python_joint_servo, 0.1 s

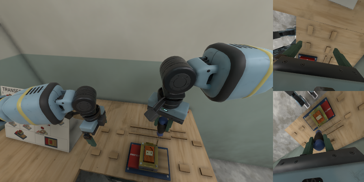R joints 132 31 -97 119 106 -85 117, 387 -94 245, -1 -1 -100, 52 85 -1, 32. L joints 109 44 -93 118 85 -87 -24, 426 175 131, 0 0 -100, 99 -15 0, 106. Torso joints 441. Head 0 38. Camera 181 0 566, 79 0 -62, 0 -100 0
right.servo_j([2.309, 0.538, -1.698, 2.071, 1.858, -1.484, 2.045])
right.gripper.move(0.032)
left.servo_j([1.910, 0.764, -1.622, 2.059, 1.488, -1.514, -0.427])
left.gripper.move(0.106)
torso.move(0.441)
head.move(0.000, 0.665)

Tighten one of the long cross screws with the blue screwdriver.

right.servo_j([2.320, 0.539, -1.682, 2.068, 1.871, -1.499, 1.854])
right.gripper.move(0.023)
left.servo_j([1.918, 0.766, -1.617, 2.063, 1.492, -1.519, -0.425])
torso.move(0.439)
